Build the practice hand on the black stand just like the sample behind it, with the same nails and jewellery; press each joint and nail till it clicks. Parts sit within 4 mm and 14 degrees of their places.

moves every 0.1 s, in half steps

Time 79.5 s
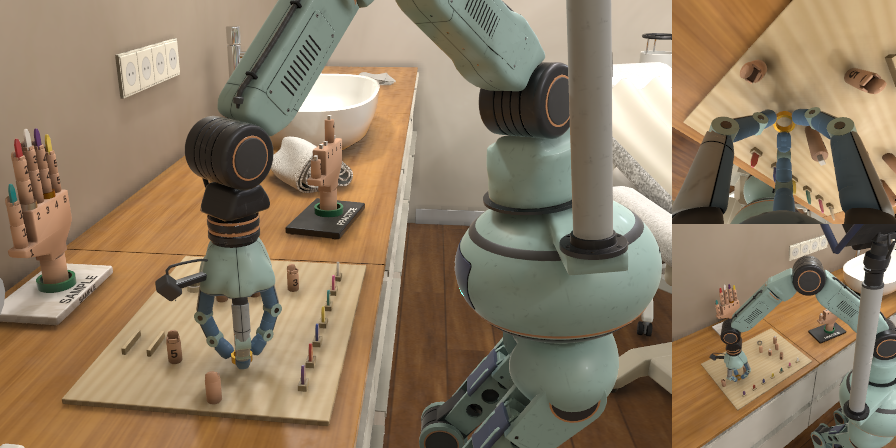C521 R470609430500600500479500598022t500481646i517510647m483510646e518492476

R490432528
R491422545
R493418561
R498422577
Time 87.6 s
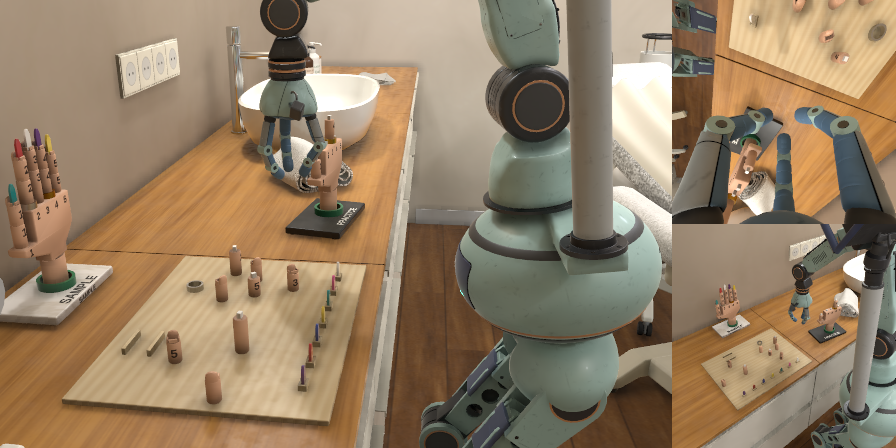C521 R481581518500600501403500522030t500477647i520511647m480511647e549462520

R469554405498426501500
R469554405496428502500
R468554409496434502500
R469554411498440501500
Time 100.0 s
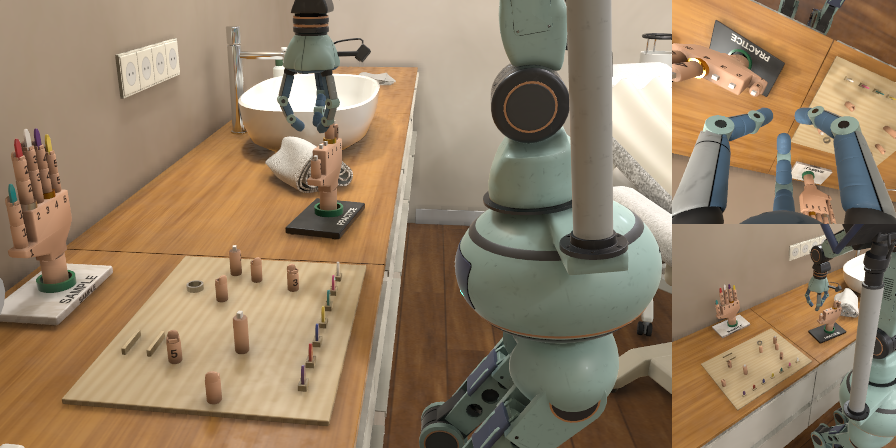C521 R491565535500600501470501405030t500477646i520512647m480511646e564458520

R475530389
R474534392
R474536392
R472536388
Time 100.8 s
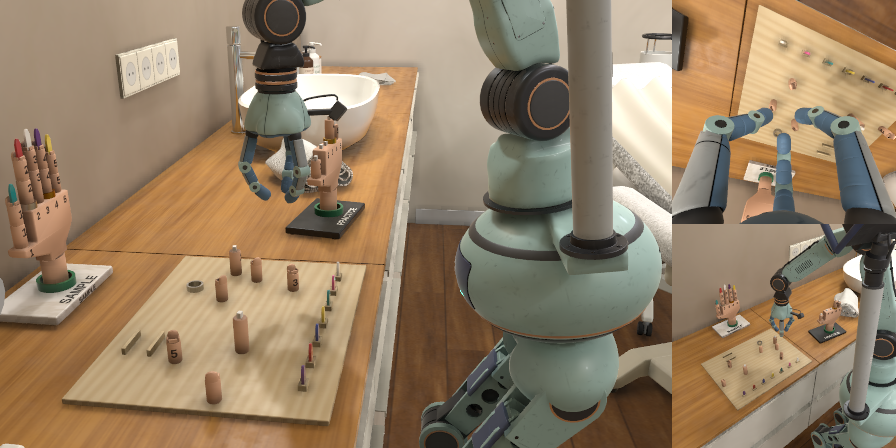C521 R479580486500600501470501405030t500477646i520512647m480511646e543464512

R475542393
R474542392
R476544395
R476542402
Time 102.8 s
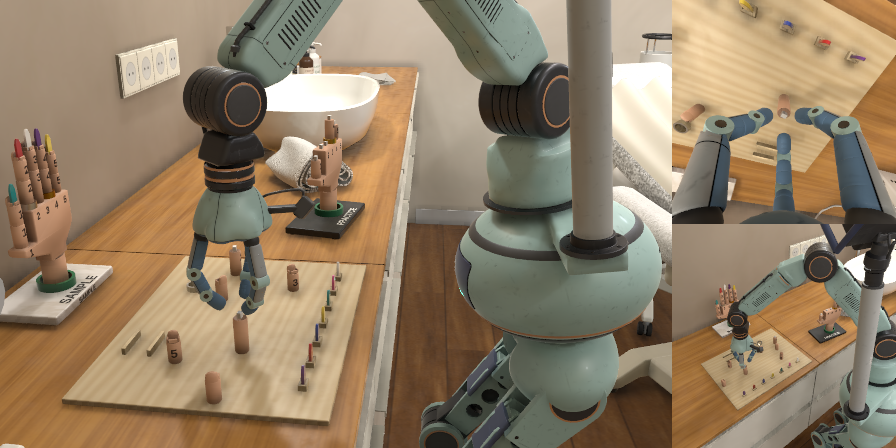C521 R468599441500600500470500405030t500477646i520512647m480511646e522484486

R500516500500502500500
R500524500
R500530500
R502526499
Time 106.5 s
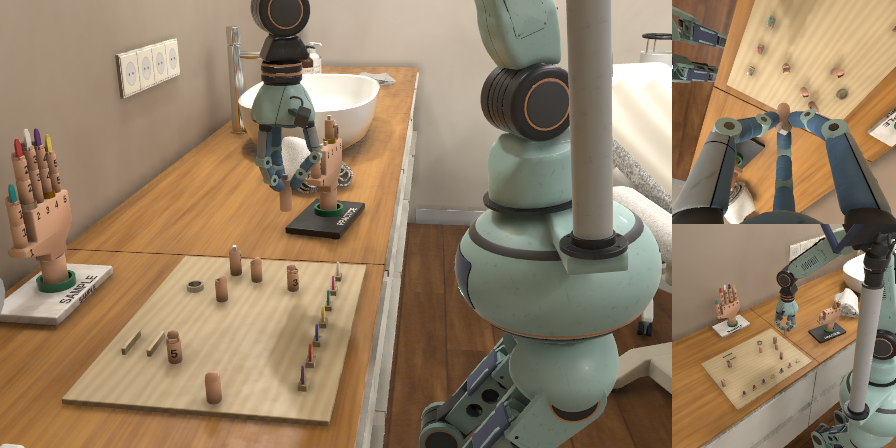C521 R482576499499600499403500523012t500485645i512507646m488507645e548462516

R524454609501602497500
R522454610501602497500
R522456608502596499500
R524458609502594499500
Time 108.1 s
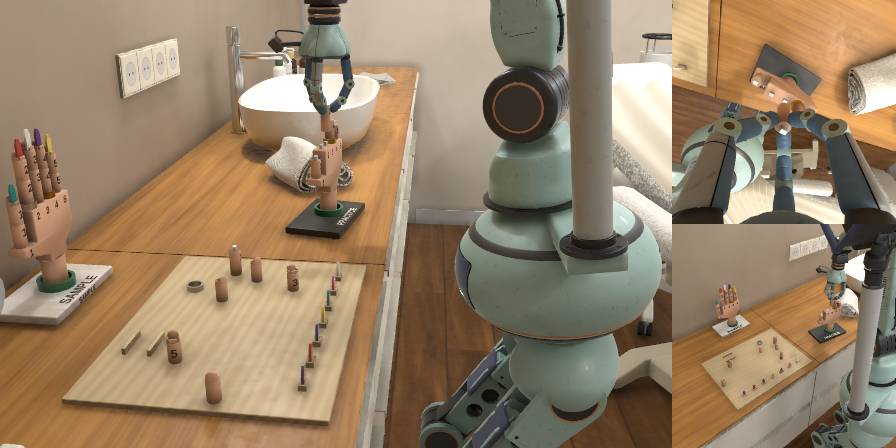C521 R497562564500600500531500595013t500485646i512507646m488507645e561459522

hold
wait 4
R500504500
R500506500
R498510501501500502500
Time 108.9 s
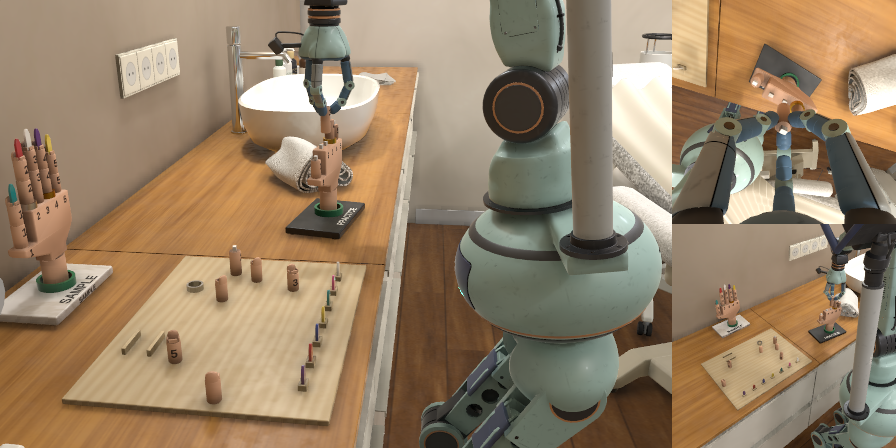C521 R497563564500600500531500595013t500485646i512507646m488507645e561459523

R499512503
R501514502
R500518500
R500520500
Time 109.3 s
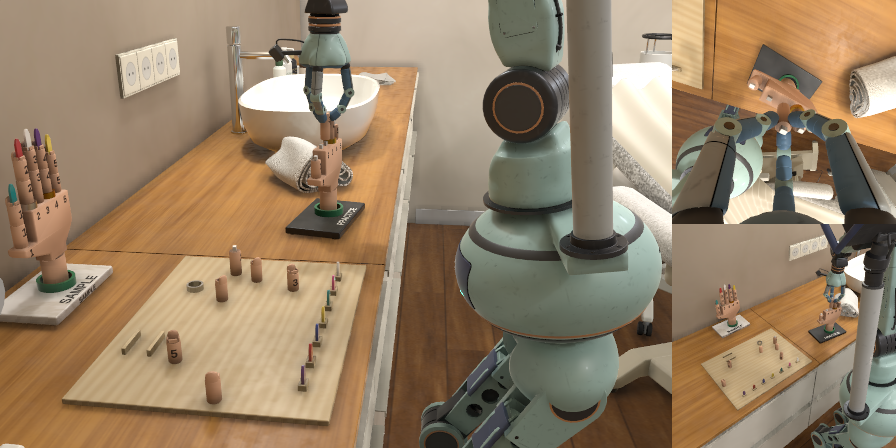C521 R497566564500600500531500595013t500485646i512507646m488507645e560459523

R500518500
R500518500
R500520500
R500518500
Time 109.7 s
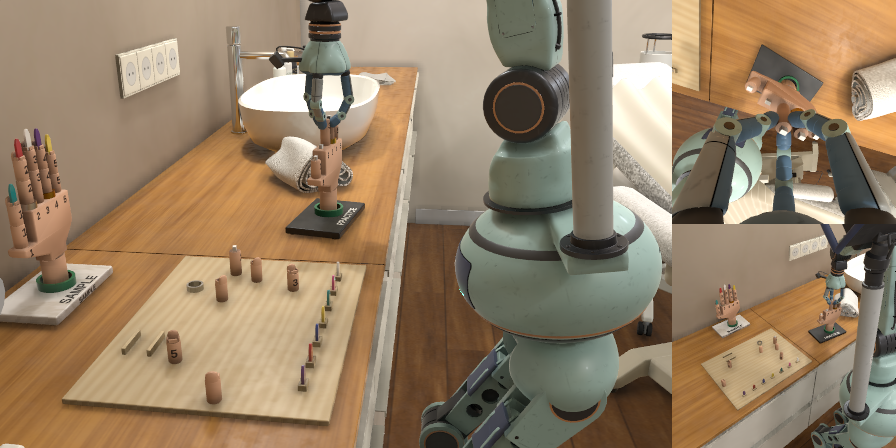C521 R496569564499600500531500595012t500485646i512507646m488507645e558459524

R500522500500498500500t501520489i476485482m521486485
Rt500522487i472484479m526485481
Rt500524485i470483476m528484478
R500510500
R500502500t500523486
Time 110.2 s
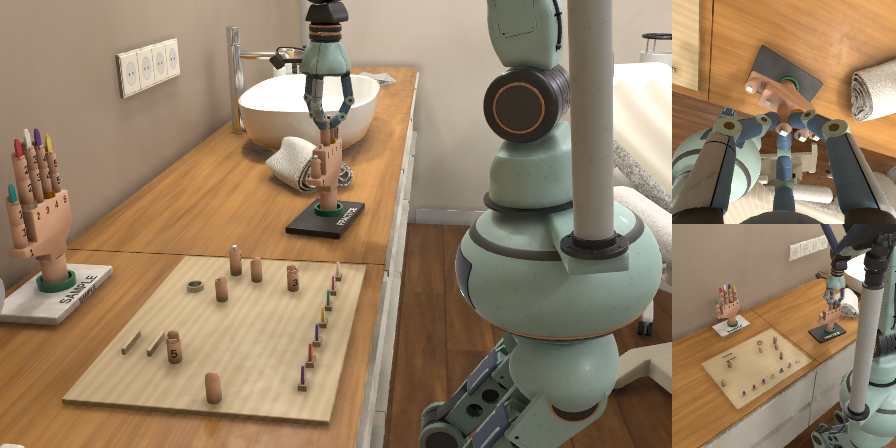C521 R496569564499600500530500595012t500486645i511507645m488507645e558460524

R501498502
R500494500
R500494500t500521488i473484479m526485481
Rt500522487i472483478m527484480
Rt500524486i470482476m528484478
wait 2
Rt500513494i484490490m516491491
Rt500500499i499500500m501500500
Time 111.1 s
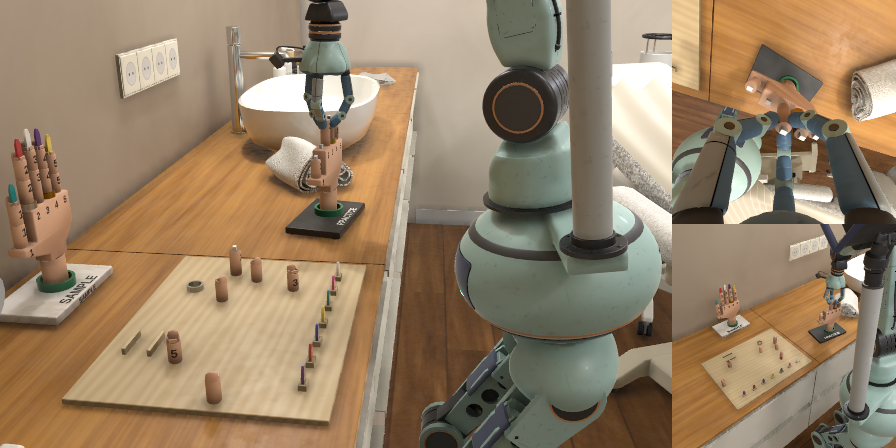C521 R496569564499600500530500595013t500485646i511507646m488507645e559459524

Rt500498500i502501500m498501500
Rt500496500i503502500m497502500
Rt500495500i506503499m495503499
Rt500494500i506503500m495503500
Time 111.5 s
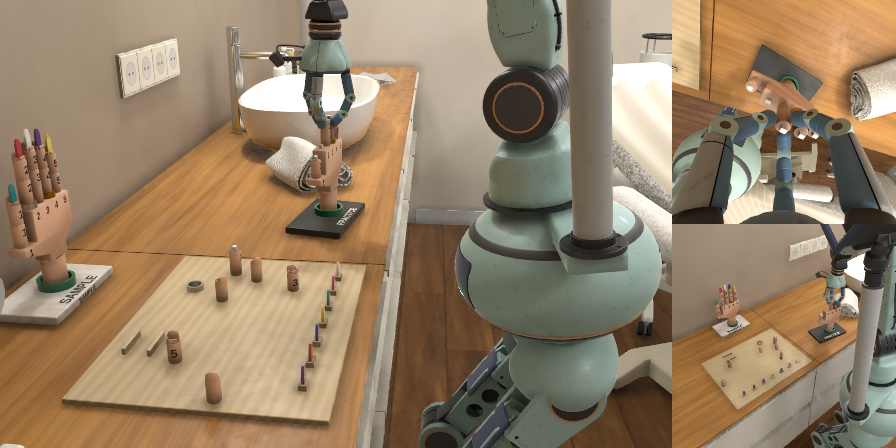C521 R496568564499600500530500595021t500481646i515509646m484509646e559459524

Rt500497500m496502501
hold
Rt500500501
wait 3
R500494500
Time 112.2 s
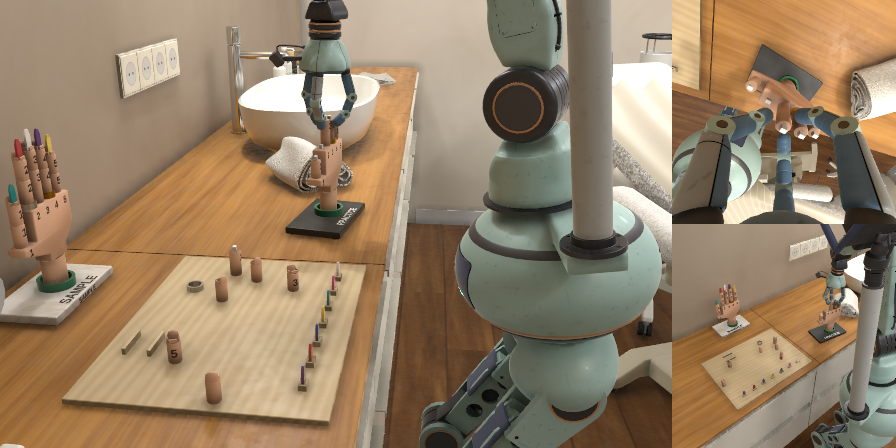C521 R496568564499600500530500595029t500477647i519512646m480511647e559459524

R500484500
R498476494
R493472488
R485476476500498500500
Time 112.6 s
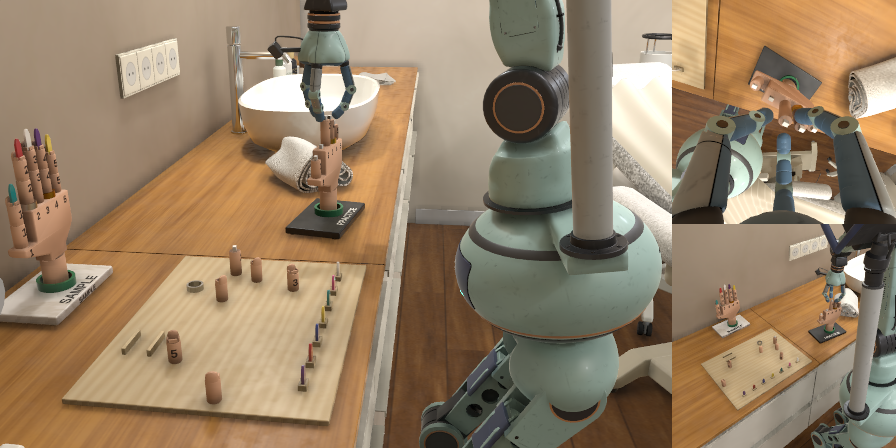C521 R496564563499600500530500595029t500477647i519512646m480511647e561459523

R477486460
R464506441499494498500
R456526425499492498500
R452540416498490501500
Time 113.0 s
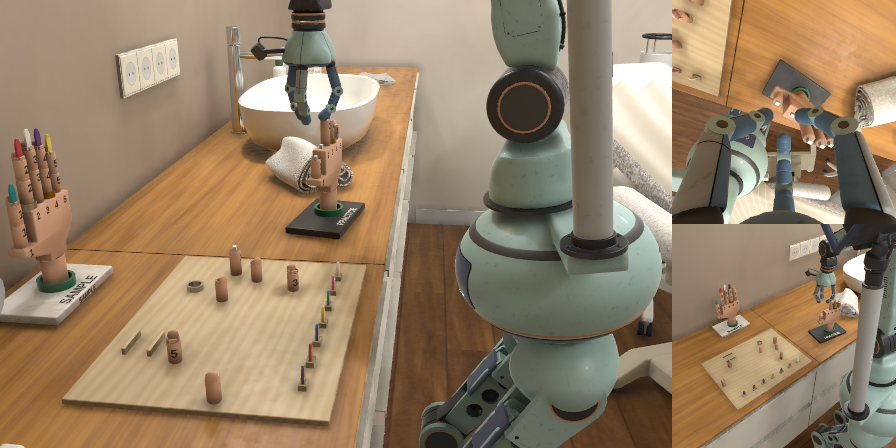C521 R488564551500600501526499596029t500477647i519512646m480511647e559459523

R450548412498488501500
R450554412498486501500
R449558415498486501500
R448562413498486501500
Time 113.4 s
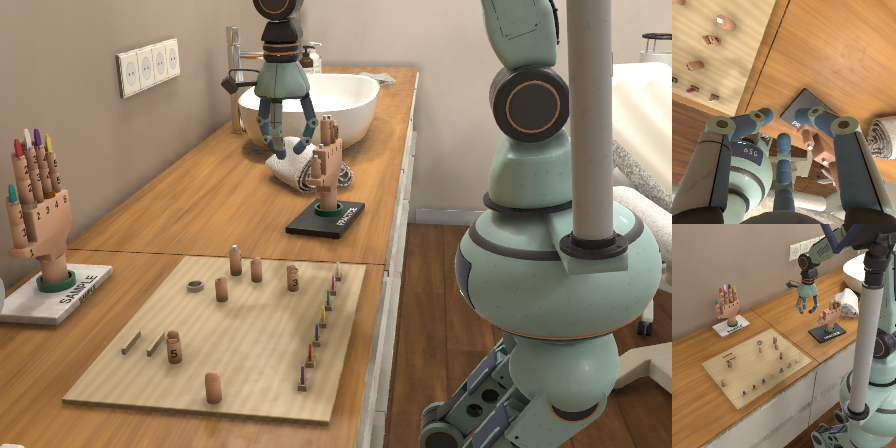C521 R477576532501600501517499599029t500477647i519512646m480511647e547463522

R448562413498486501500
R453560418498488501500
R453562420498488501500
R456558427499490503500
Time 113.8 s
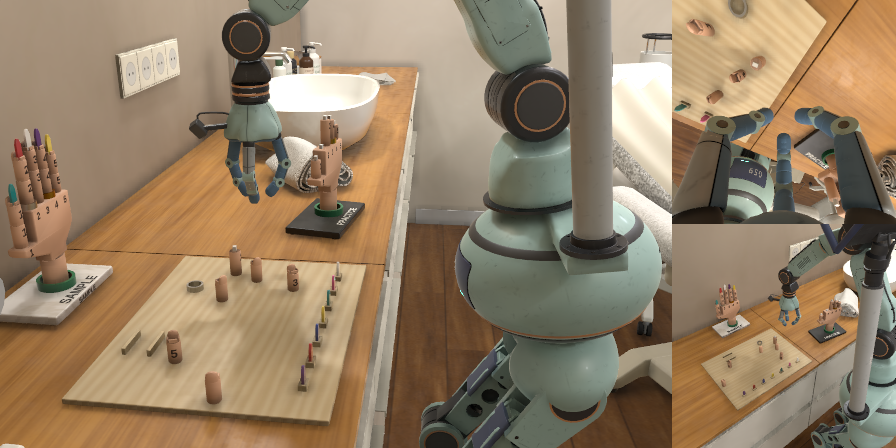C521 R467589514501600501507499600029t500477647i519512646m480511647e532470518

R462554436499492503500
R470544450498494501500
R479532465496496502500
R487520479
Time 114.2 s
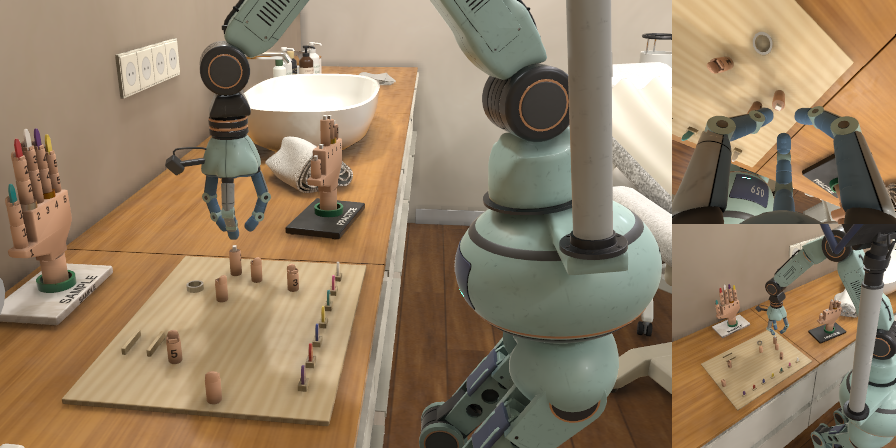C521 R460599502501600500502500600029t500477647i519512646m480511647e522476513

R494512490
R498506494
hold
hold
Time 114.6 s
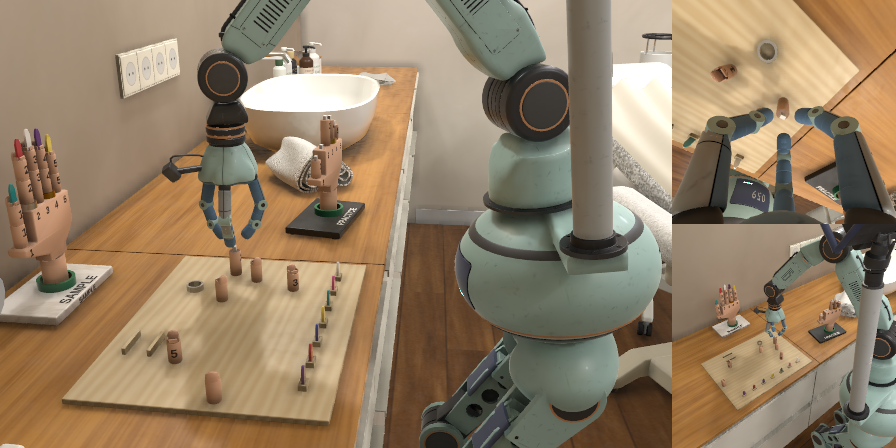C521 R459600501500600500502500600029t500477647i519512646m480511647e520477512

hold
R498500501
hold
R500500500
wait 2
R500502500500498500500
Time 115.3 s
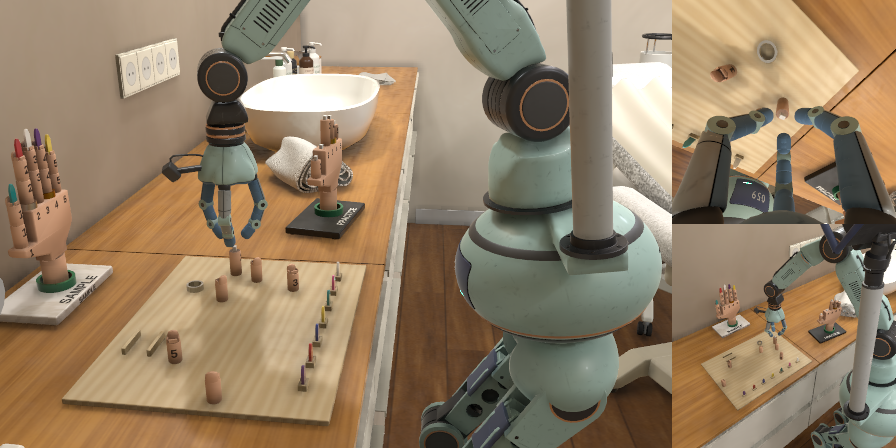C521 R459600501500600499502501600029t500477647i519512646m480511647e520477512

R502504499
R504510498502496499500
R504518498502494499500
R502526499500496500500
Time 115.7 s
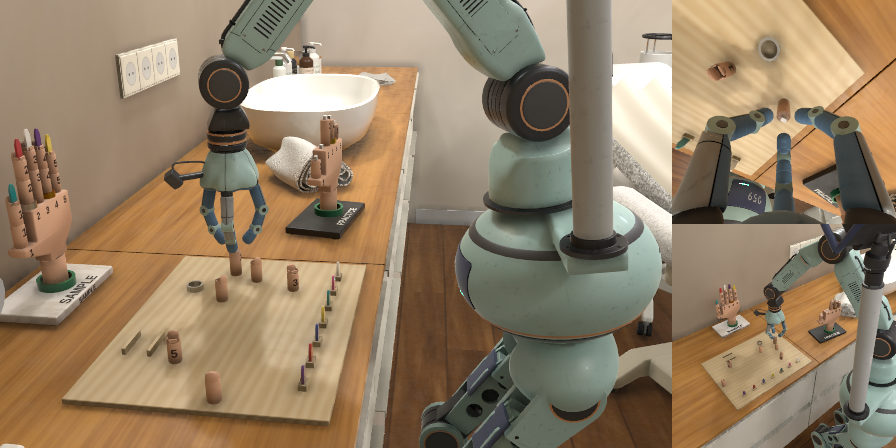C521 R459603501500600500498500600029t500477647i519512646m480511647e519478512

R500530500
R500526500
R502516499
R502508499
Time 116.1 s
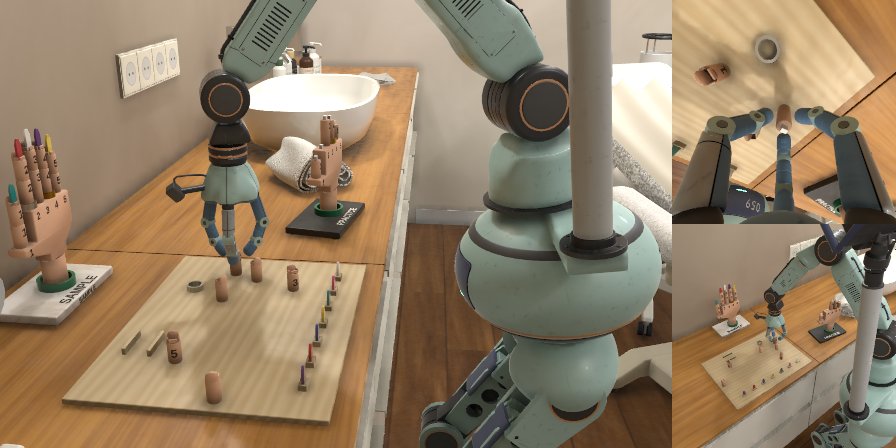C521 R459608501500600500498500600029t500477647i519512646m480511647e517481512

hold
hold
Rt500506500i496497500m504498500
hold
Rt500506500i496497500m504498500
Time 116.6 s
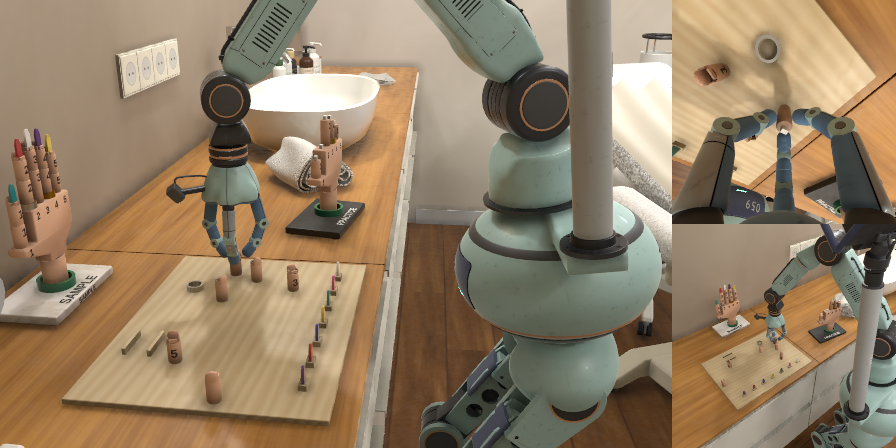C521 R460608500500600500498500600021t500482647i517509647m483510647e516481511

Rt500506500i496498500m504498500
Rt500506500i496498500m504498500
Rt500501500i498499500m504497500
Rt500505497i494496497m506497497
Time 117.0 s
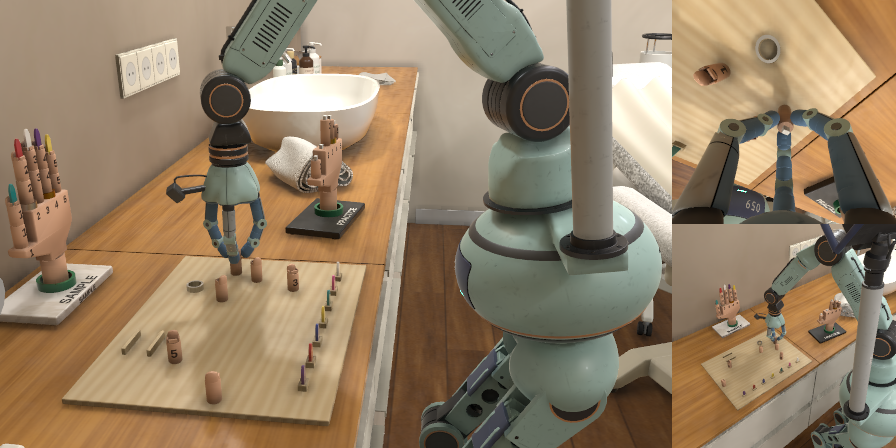C521 R460608500500600500498500600016t500485648i515509647m486508647e517481511

Rt500516492i482489489m518490489
Rt500521488i476486483m523487484
hold
Rm521487485
Rt500518490
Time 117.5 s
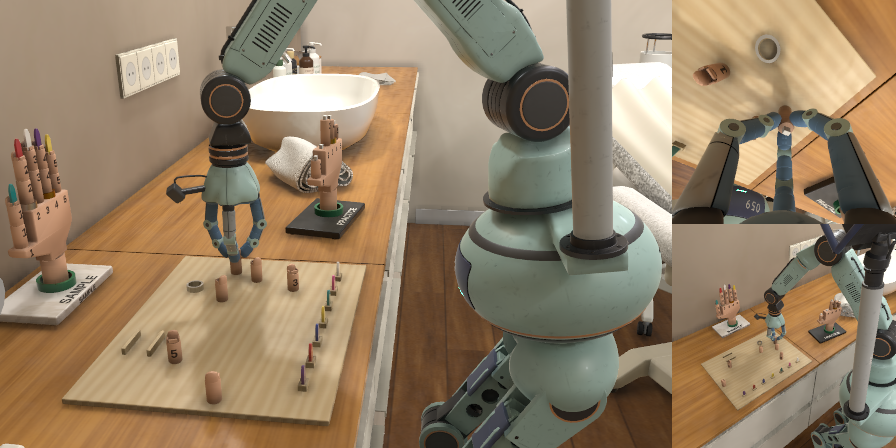C521 R460608501500600500498500600013t500488646i514508646m487508646e516481511

hold
hold
R501494502
R502486506
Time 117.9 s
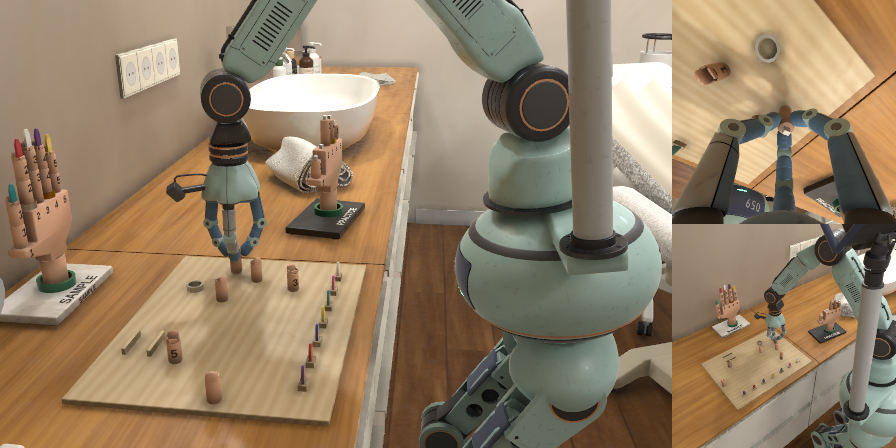C521 R460607501500600500498500600013t500488646i514508646m487508646e517481512

R508474514
R515460524500502500500
R523446540500506500500
R533436553500508500500
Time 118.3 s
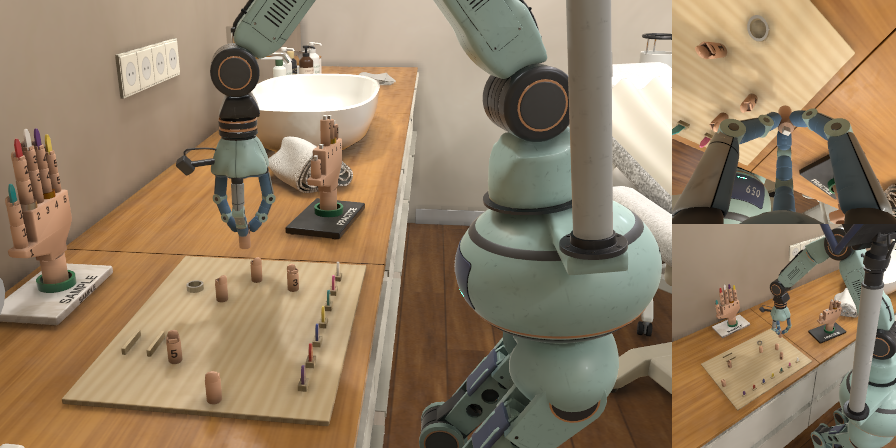C521 R464597508500600500501500600013t500488646i514508646m487508646e524475515

R537430563500510500500t500519489i475485483m523487484
R543426571500514500500t500521487i473484480m525485481
R544426575502516499500t500524485i470482477m528483478
R544426575501516497500t500525484i469482475m529483477
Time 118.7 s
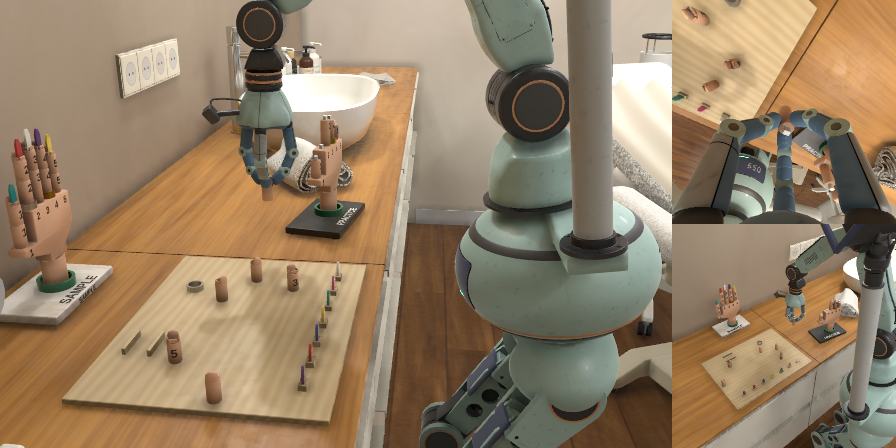C521 R473581523499600500511500599012t500488646i514508646m488508646e540466520

R544426575501516497500
R547428576502516499500
R548432578502516499500
R547434580501516497500
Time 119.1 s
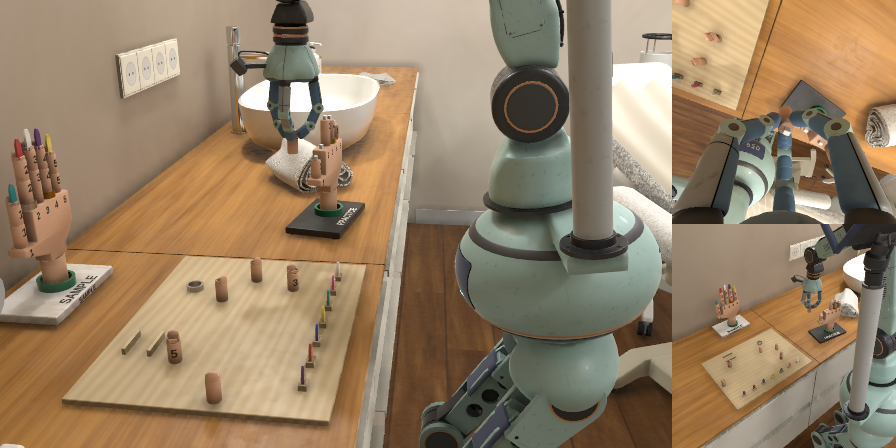C521 R484566540499600500523501597012t500488646i514508646m488508646e556460522

R545444576501514497500
R544456575501512497500
R538476564502508499500
R528498551502506499500
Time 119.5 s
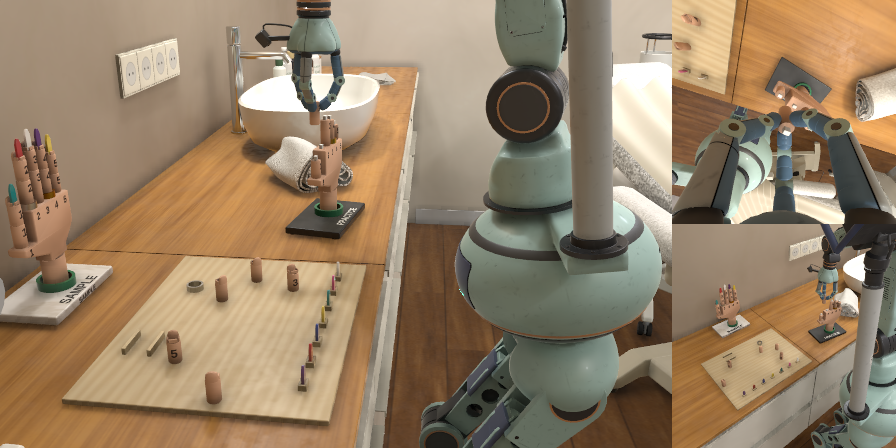C521 R493558554499600499531501595012t500488646i514508646m488508646e564458521

R518518533
R510528518t500519489i474485482m523486484
R503524507t500517490i477486484m521488486
R501516502
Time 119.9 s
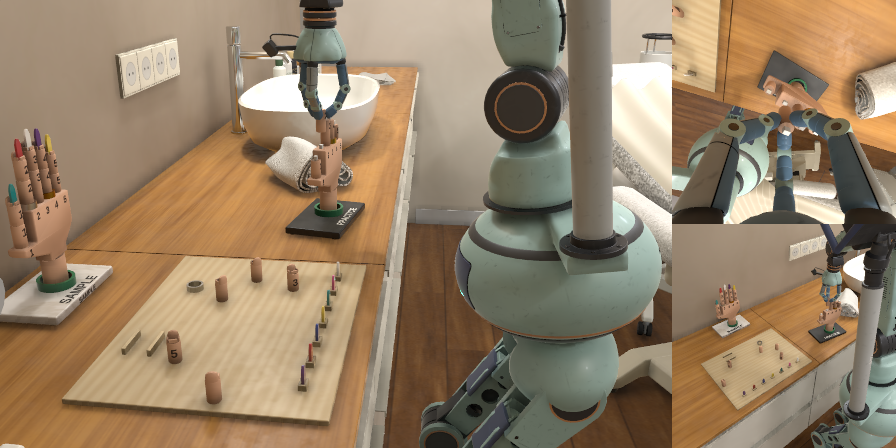C521 R495563558500600500532500595012t500488646i514508646m488508646e562459522

hold
R500502500
hold
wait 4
R500504500500502500500
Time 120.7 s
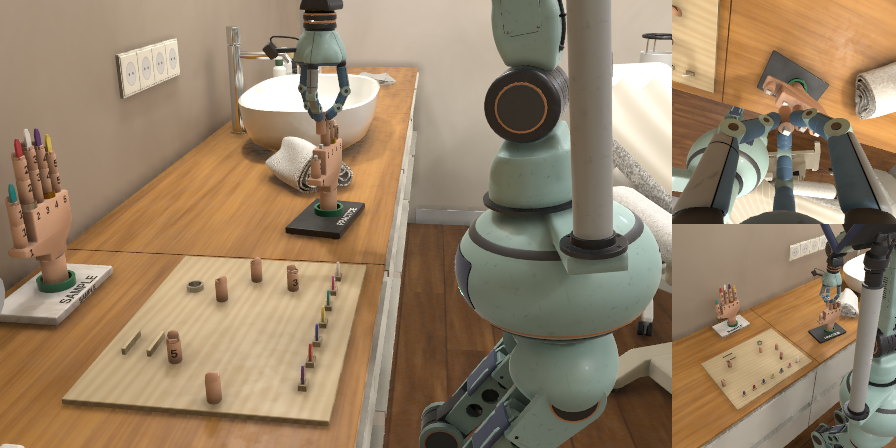C521 R495564558500600500532500595013t500488646i514508646m488508646e562459522

R500506500500504500500
R500510500502504499500
R500514500503506501500
R500516500501506502500t501517490i476487484
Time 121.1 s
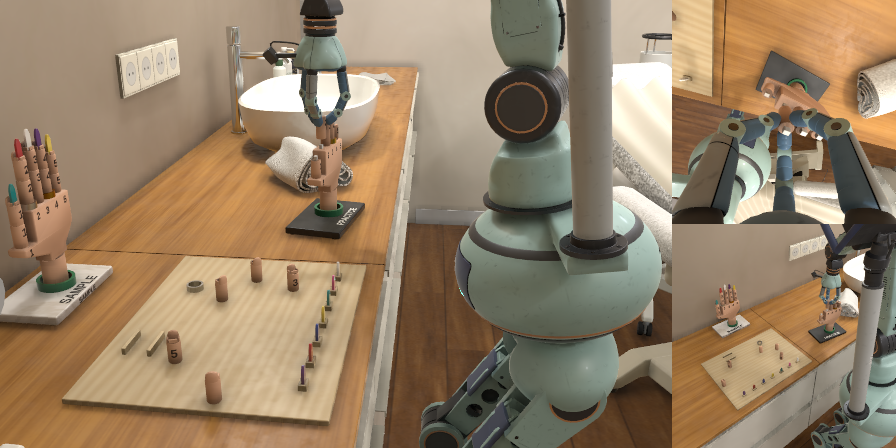C521 R494566558499600501536499593013t500488646i514508646m488508646e561459522

R500518500501504502500
R500520500
R500520500
R500518500
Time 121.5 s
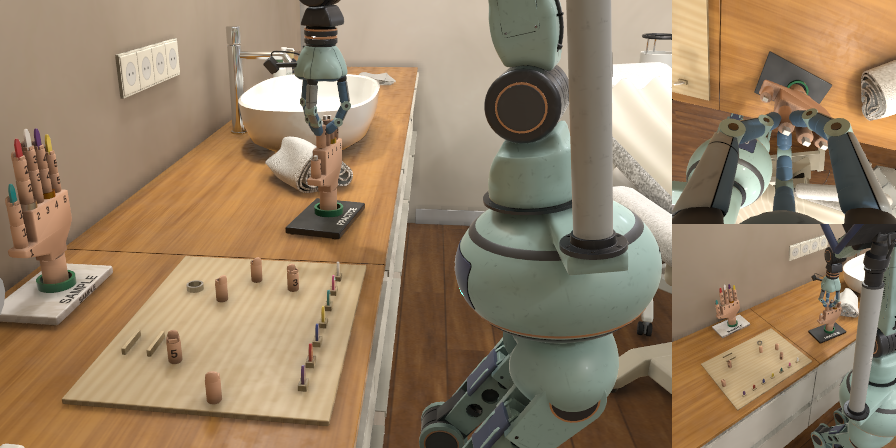C521 R495571558499600501537499593013t500488646i514508646m488508646e559459523

R500518500
R500520500t501518490i474486483m522487485
R500522500t501521488i472485480m525485482
Rt500524485i471483478m528484479
R500516500t500525484i470483477m529483478
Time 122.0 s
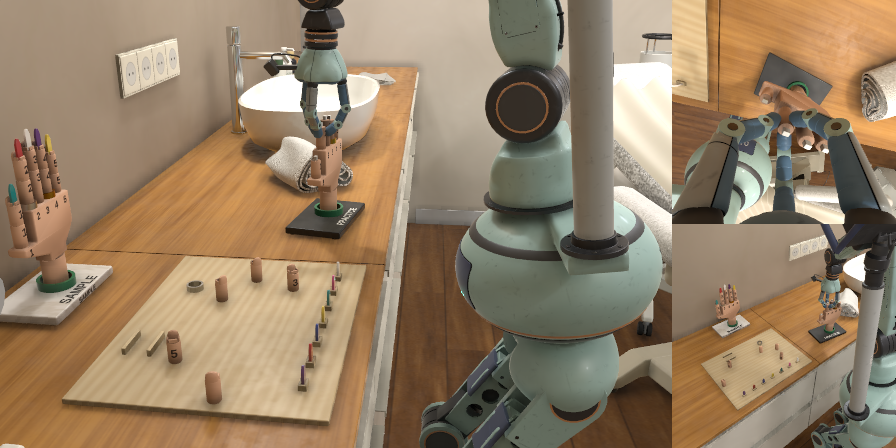C521 R494571558498600502537499593012t500488646i513507645m488507645e558459523

R500508500
R501502502
R501496502
R500494500
R500494500t500523486i472484479m527485480
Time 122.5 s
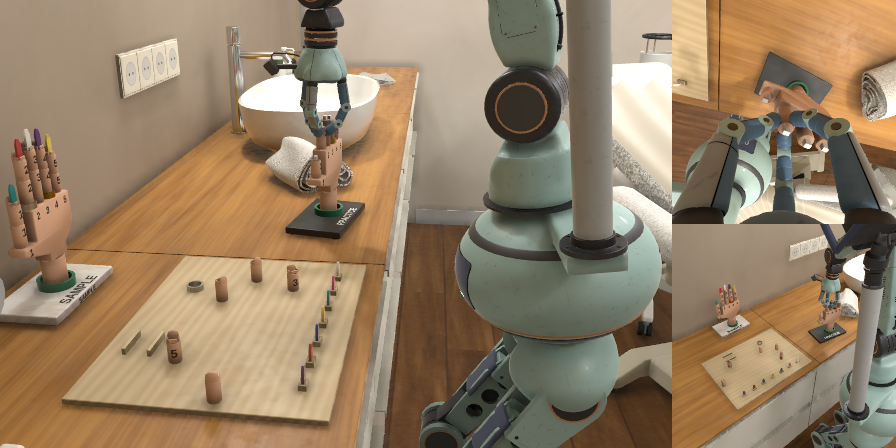C521 R495571558499600501537499593012t500488646i514508646m488507645e559459523

Rt500524486i471483478m528484479
Rt500525484i469482476m529483477
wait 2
Rt500513493i483490490m516491490
Rt500500501i499500500m501500500
Rt500498500i502501500m498501500
Rt500496500i503502500m497502500
Rt500492499i505503499m494503499
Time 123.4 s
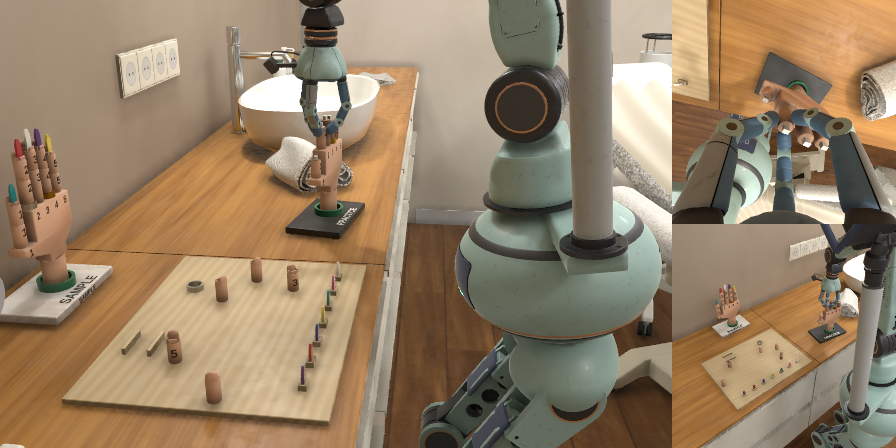C521 R494570558499600501537499593018t500485647i516509647m485509646e559459523

Rt500491499i506503500m493504500
Rt500494500i503502500m496502501
Rt500498500
hold
hold
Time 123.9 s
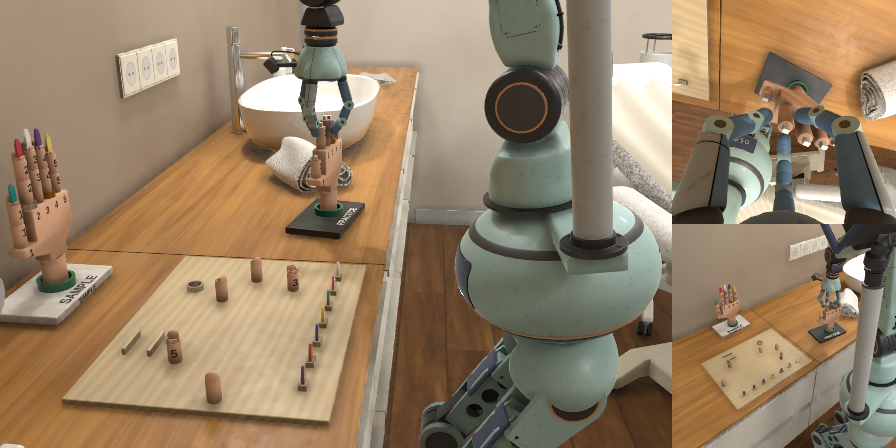C521 R495570558499600501537499593031t500477646i520512646m480512647e559459523

R500492500
R499484498
R494478492
R489474483t500498500i501501500m498501500
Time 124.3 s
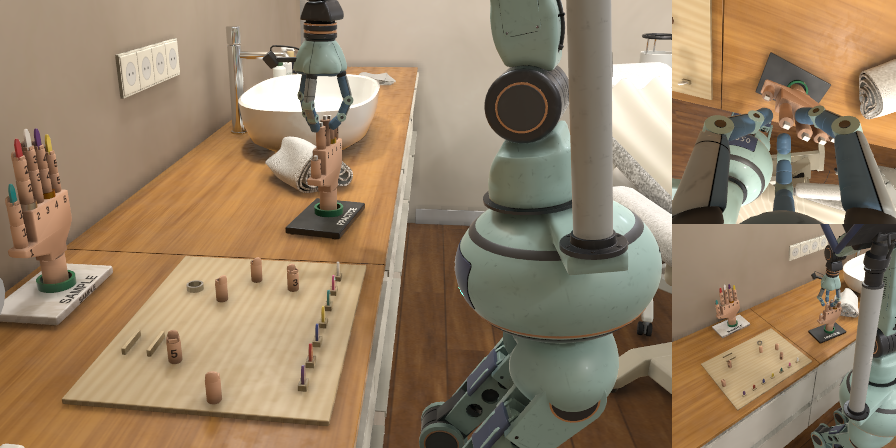C521 R494567557499600501537499593031t500477646i520512646m480512647e561459522

R477482466499500498500
R466496449
R453514435497498499500
R447530425
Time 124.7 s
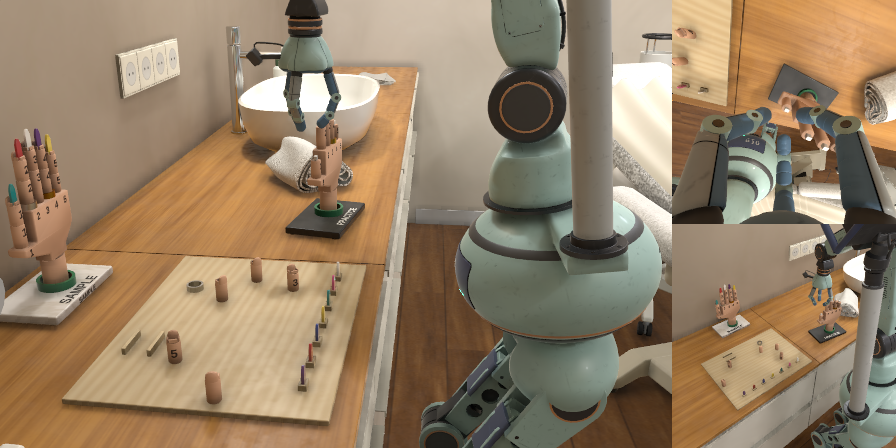C521 R487566547500600501536499593034t500475646i521512646m478513647e558459522

R442542418498498501500
R442548418498498501500
R442552418498498501500
R443556416498498501500
